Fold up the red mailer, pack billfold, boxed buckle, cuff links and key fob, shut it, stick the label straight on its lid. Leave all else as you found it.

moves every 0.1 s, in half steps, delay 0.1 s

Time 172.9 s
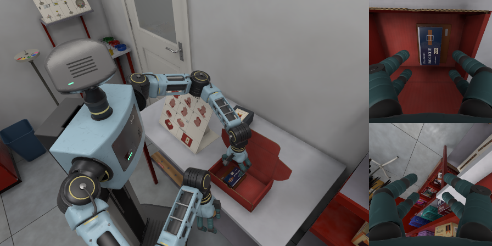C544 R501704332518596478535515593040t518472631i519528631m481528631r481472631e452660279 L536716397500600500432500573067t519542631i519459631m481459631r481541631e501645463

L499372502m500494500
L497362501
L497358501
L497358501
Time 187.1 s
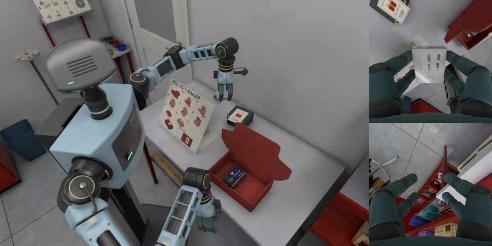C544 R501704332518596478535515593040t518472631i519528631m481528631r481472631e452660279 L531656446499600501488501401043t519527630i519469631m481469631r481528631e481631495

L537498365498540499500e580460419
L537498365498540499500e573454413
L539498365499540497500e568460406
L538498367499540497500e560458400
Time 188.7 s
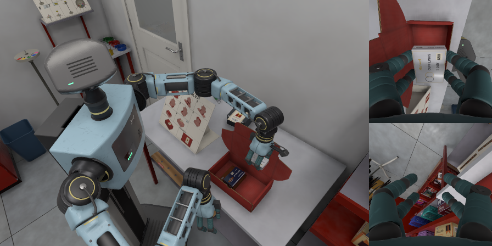C544 R501704332518596478535515593040t518472631i519528631m481528631r481472631e452660279 L551687378499600501427500432043t519527630i519469631m481469631r481528631e506632440

L499640506
L497638505
L498630504t500480495m500533487
L497624505
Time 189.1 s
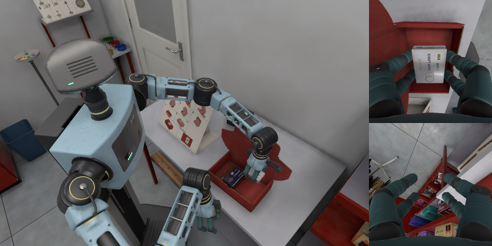C544 R501704332518596478535515593040t518472631i519528631m481528631r481472631e452660279 L551710378499600501427500432043t519527630i519469631m481469631r481528631e505642437

L499616506
L497612505
L497608505
L497602505
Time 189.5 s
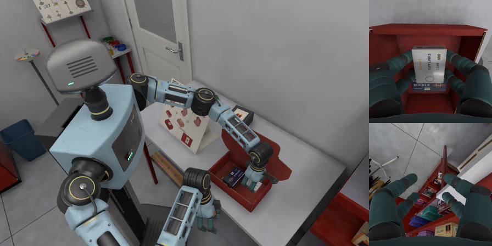C544 R501704332518596478535515593040t518472631i519528631m481528631r481472631e452660279 L551729378499600501427500432043t519528631i519469631m481470631r481528631e502651432

L497584505
L499560506
L499534506
hold
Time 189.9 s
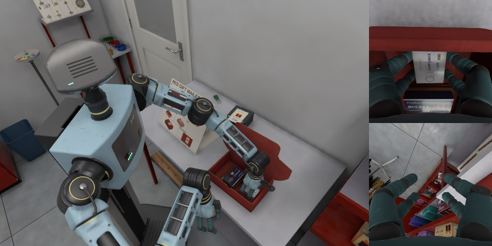C544 R501704332518596478535515593040t518472631i519528631m481528631r481472631e452660279 L551740378499600500427500432043t519528631i519469631m481470631r481528631e499656426

hold
hold
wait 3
L496500505
L496500507
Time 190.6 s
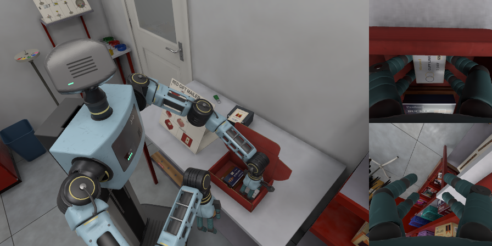C544 R501704332518596478535515593040t518472631i519528631m481528631r481472631e452660279 L552741379500600500427500432043t519528631i519469631m481470631r481528631e499656426

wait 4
Lt500489497i500519495m500519495r500482495
Lt500499500i500502500m500502500r500498500
Lt500502500i500498500m500498500r500502500
Lt500504500i500496500m500496500r500504500
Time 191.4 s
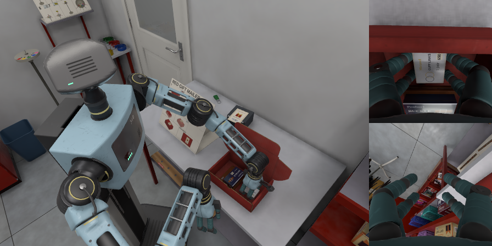C544 R501704332518596478535515593040t518472631i519528631m481528631r481472631e452660279 L552741379500600500427500432046t519529631i519467631m481468631r481530631e499656427

Lt500508500i500493500m500493500r500508500
Lt500509500i500492500m500493500r500508500
Lt500505500i500493500m500494500
Li500494500r500503500
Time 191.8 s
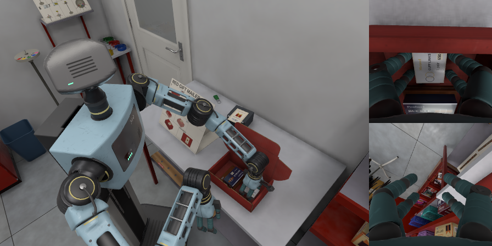C544 R501704332518596478535515593040t518472631i519528631m481528631r481472631e452660279 L551741379500600500427500432061t519538631i519461631m481462631r481537631e499656427

L496484503i500498500m500499500r500501500
L496452503i500501500r500499500
L496422503i500504500m500502500
L496404503i500504500
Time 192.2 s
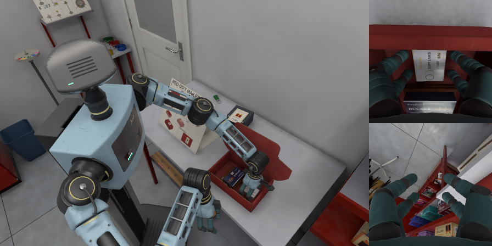C544 R501704332518596478535515593040t518472631i519528631m481528631r481472631e452660279 L551737379500600500427500432064t519538631i519458631m481460631r481538631e501654431

L496398503
L497398501
L497412501
L497442501
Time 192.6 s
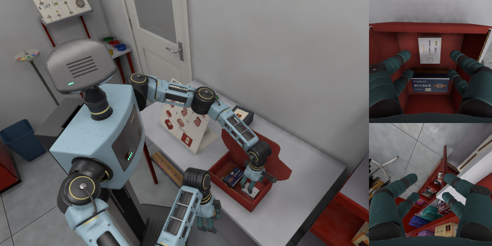C544 R501704332518596478535515593040t518472631i519528631m481528631r481472631e452660279 L551721379500600500427500432061t519538631i519461631m481462631r481538631e504646437

L497472501
hold
hold
hold
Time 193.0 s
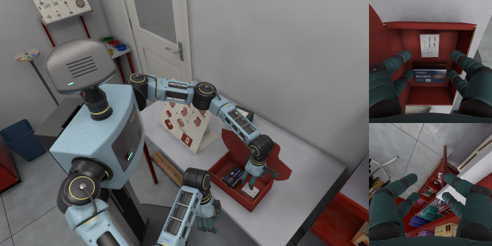C544 R501704332518596478535515593040t518472631i519528631m481528631r481472631e452660279 L551716379500600500427500432061t519538631i519462631m481462631r481538631e504645438

B498502497
B491507487
B481515471
B471523455
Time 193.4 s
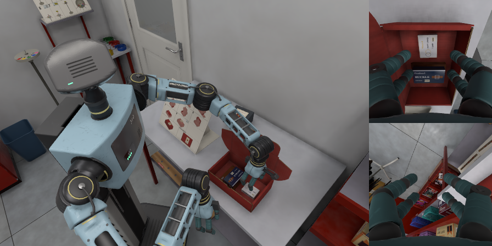C544 R497705331516596478538515591040t518472631i519528631m481528631r481472631e445660281 L549717377499600501424500435061t519538631i519462631m481462631r481538631e503645438

B464530443
B458536434
B454540428
B453541426
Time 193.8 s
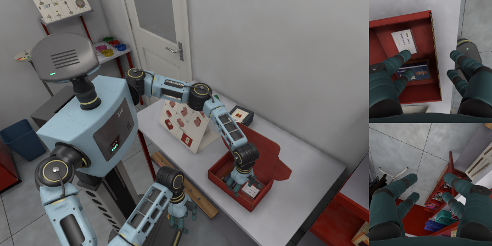C544 R471704334512596475554515583040t518472631i519528631m481528631r481472631e412660294 L531716370500600501414500450060t519538631i519462631m481462631r481538631e498645438

B455539428
B459535435
B466529446
B474521459
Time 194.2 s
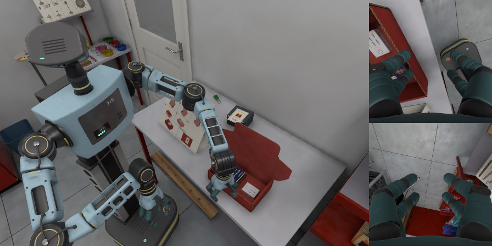C544 R447704342508596473569515571040t518472631i519528631m481528631r481472631e381660313 L512716366500600500406500467060t519538631i519462631m481462631r481538631e493645437

B484513475
B493505490
hold
hold
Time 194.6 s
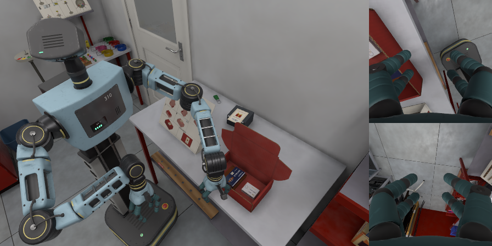C544 R442704345506596472572515568040t518472631i519528631m481528631r481472631e375660319 L508716365500600501404500471060t519538631i519462631m481462631r481538631e492645438

hold
hold
hold
hold
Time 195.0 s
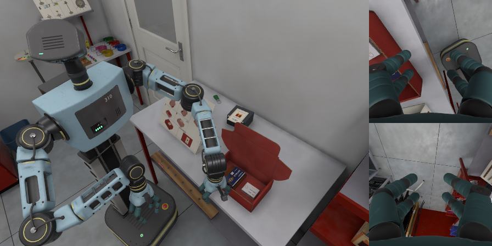C544 R442704344506596472572515568040t518472631i519528631m481528631r481472631e375660319 L508716365500600500404500471060t519538631i519462631m481462631r481538631e492645438

hold
hold
hold
hold
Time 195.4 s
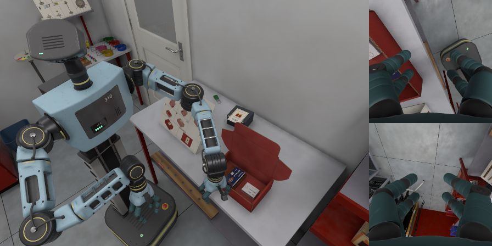C544 R442704344506596473572515568040t518472631i519528631m481528631r481472631e375660319 L508716365500600501404500471060t519538631i519462631m481462631r481538631e492645438

hold
L501466534500486500500t500495500i500505500m500505500r500495500
L507434563500472500500
L510406589500460500500t500495500i500505500m500505500r500495500
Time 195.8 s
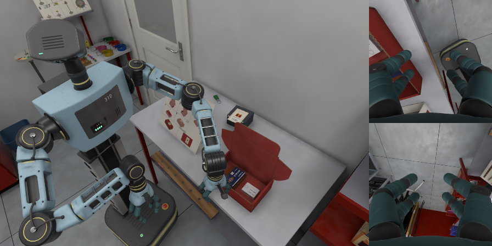C544 R442704344506596473572515568040t518472631i519528631m481528631r481472631e375660319 L509712368500600500406500465054t519535631i519465631m481465631r481535631e495643443

L510398598500456500500t500495500i500505500m500505500r500495500
L509396600502454501500i500506499m500506499r500494499
L508396597502454501500t500487498i500519496m500519496r500481496
L509398596502454501500t500496499i500507499m500507499r500493499
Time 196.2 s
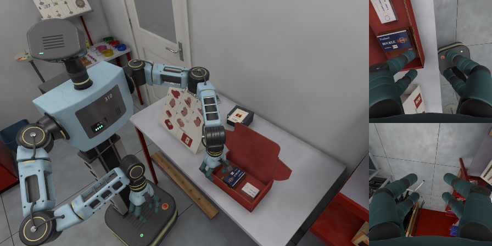C544 R442704345506596473572515568040t518472631i519528631m481528631r481472631e375660319 L511695385501600500418500442039t519528631i519473630m481473630r481527630e501635461

L509398596502454501500t500502501i500497501m500497501r500503501
L510400598504454500500r500509502
L510404603504454500500t500504501
L511414610502450501500
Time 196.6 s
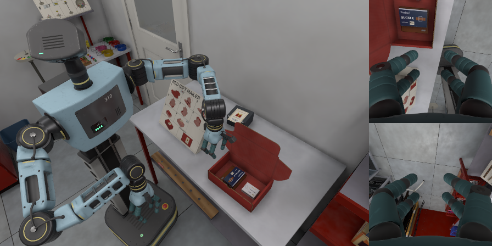C544 R442704344506596473572515568040t518472631i519528631m481528631r481472631e375660319 L513678401502600500436501423042t519529631i519471631m481471631r481529631e502629476

L512424617502446501500
L512440626502442501500
L514454631502438501500
L514470636503436499500
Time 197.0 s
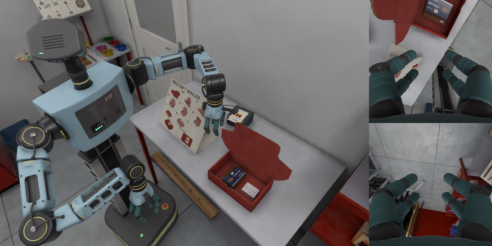C544 R442704344506596473572515568040t518472631i519528631m481528631r481472631e375660319 L515668421502600500464501407044t519530631i519470631m481470631r481530631e498626494

L513482638503434499500
L512492639503434499500
L514498640502434501500
L514500640502434501500
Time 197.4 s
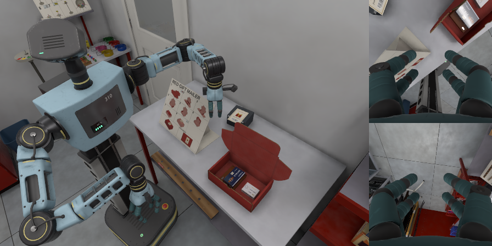C544 R442704345506596473572515568040t518472631i519528631m481528631r481472631e375660319 L518666444502600501501501400044t519530631i519470631m481470631r481530631e488627512

L514498640501434498500
L512498639501434498500
L512498639501434498500e424506565
L512498639501434498500e425510554
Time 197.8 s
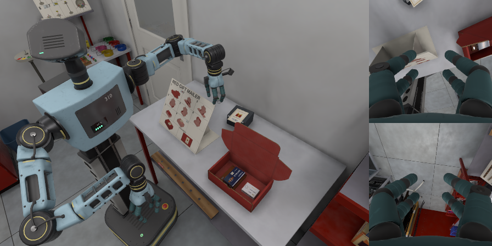C544 R442704345506596472572515568040t518472631i519528631m481528631r481472631e375660319 L521666467502600501538500408044t519530631i519470631m481470631r481530631e474628526

L513500638501434498500e426510546
L513504638501434498500e430508539
L511508637501434498500e435508528
L511520637501436498500
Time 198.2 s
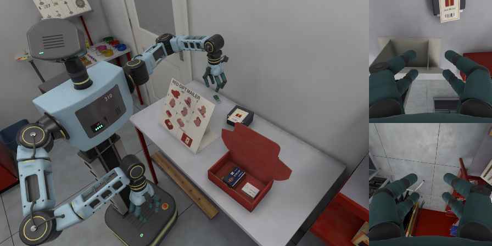C544 R442704345506596472572515568040t518472631i519528631m481528631r481472631e375660319 L523666490503600501570499429044t519530631i519470631m481470631r481530631e462629533

L511534632501438498500
L510552625501442498500
L509568618502444496500
L509582609502448496500e467506508
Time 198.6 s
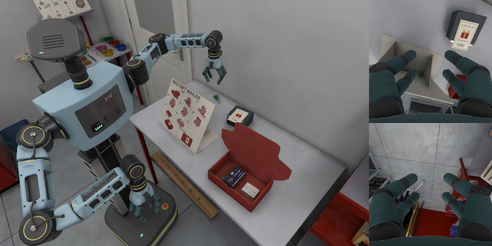C544 R442704345506596472572515568040t518472631i519528631m481528631r481472631e375660319 L526674511503600502590498456044t519530631i519470631m481470631r481530631e453630536

L508592602502452496500e478510505
L507600595501454498500e488512503
L506604592501456498500e493508501
L507604590500458496500e503510499
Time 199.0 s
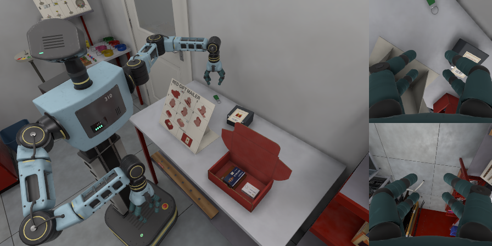C544 R442704345506596472572515568040t518472631i519528631m481528631r481472631e375660319 L528690527502600502598498482044t519530631i519470631m481470631r481530631e450631537

L507604590500458496500e511512496
L507604590500458496500e519516494
L507604590502456496500e532518489
L507604590502456496500e541520484
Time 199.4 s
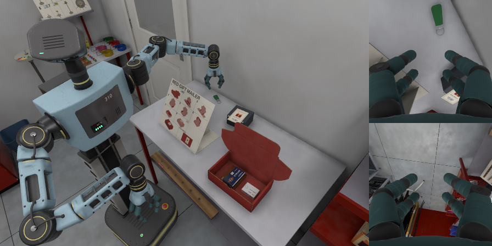C544 R442704345506596472572515568040t518472631i519528631m481528631r481472631e375660318 L529708542503600502600497507044t519530631i519470631m481470631r481530631e454634536

L507598586502460496500e550522480
L503568562502472496500
L500534536
L498508513504494497500
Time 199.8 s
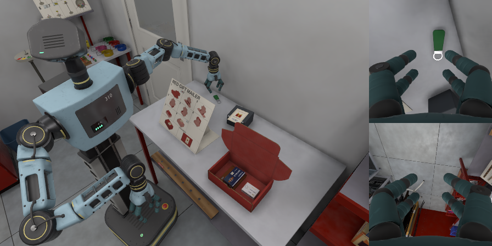C544 R442704345506596472572515568040t518472631i519528631m481528631r481472631e375660319 L531721553503600502597496525044t519530631i519470631m481470631r481530631e460637533

hold
hold
hold
L508526502t500497499i500504499m500505499r500495499
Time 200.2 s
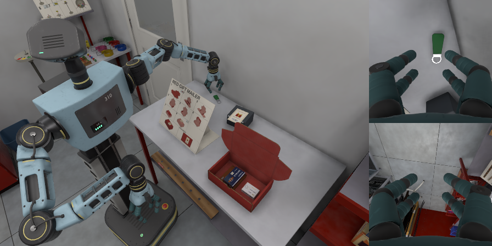C544 R442704345506596472572515568040t518472631i519528631m481528631r481472631e375660319 L530721554504600504597495526044t519530631i519470631m481470631r481530631e460636533

L514552503t500491498i500513497m500513497r500487497
L518556504500500500500t500496499i500506499m500506499r500494499
L514538509t500501501i500499501m500498501r500502501e554500471
L512524508e562476464
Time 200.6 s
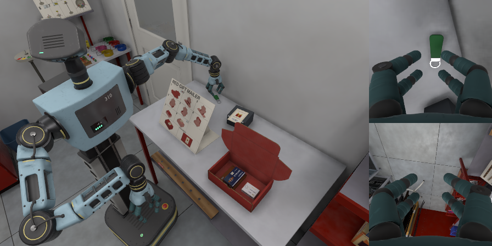C544 R442704345506596472572515568040t518472631i519528631m481528631r481472631e375660319 L533730554503600503597496526032t519525630i519477630m481477630r481523630e468638529

L506526505
L506532501
L506538501m500499500r500501500
L506540501
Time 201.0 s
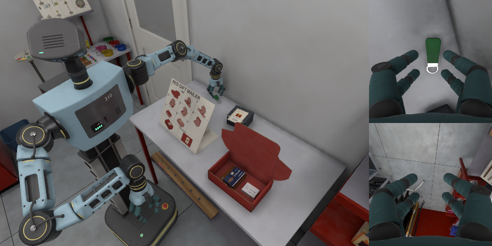C544 R442704345506596472572515568040t518472631i519528631m481528631r481472631e375660319 L535735555503600503597496525038t519527631i519473631m481473631r481527631e479636521

L504544502
L500542500
L498530499
hold
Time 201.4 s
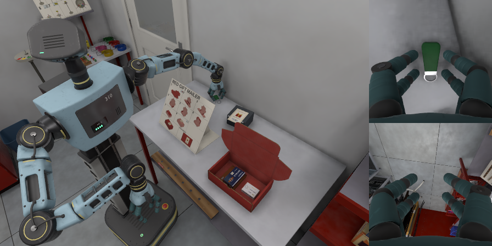C544 R442704345506596472572515568040t518472631i519528631m481528631r481472631e375660319 L536742555503600503597496525038t519527631i519473631m481473631r481527631e484643514

hold
Li500499500
hold
Lm500498501
Lt500495500i500505500m500503501r500495500
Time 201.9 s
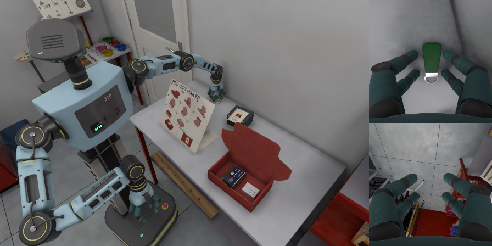C544 R442704344506596472572515568040t518472631i519528631m481528631r481472631e375660319 L535742555503600503597496525038t519527631i519473631m481474630r481527631e484644514

hold
Lt500494500m500504501r500495500
Lt500494500i500505500r500495500
Lt500494500i500505500m500504500r500495500
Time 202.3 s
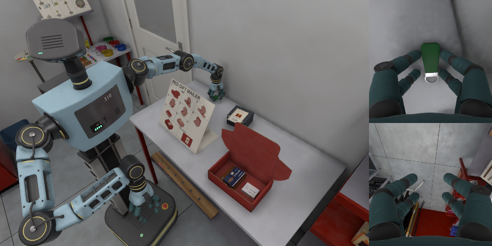C544 R442704344506596472572515568040t518472631i519528631m481528631r481472631e375660319 L535742555503600503597496525027t519521631i519478631m481475631r481522631e484644514

Lt500499500i500501500m500499500r500495500
Li500500499r500495500
Lt500496499i500505499m500503500r500496499
Lt500490497i500513497m500512498r500491497
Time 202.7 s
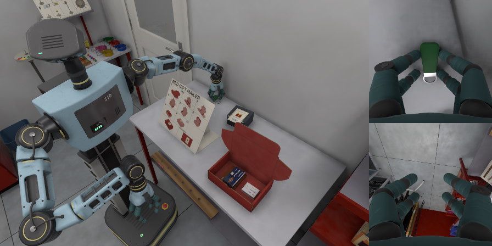C544 R442704344506596472572515568040t518472631i519528631m481528631r481472631e375660319 L535742555503600503597496525027t519520631i519477631m481474630r481518631e484644514

Lt500486495i500521493m500519495r500485494
Lt500486494i500523491m500520494r500484493
Lt500487495i500522492m500514495
hold
Lr500486494
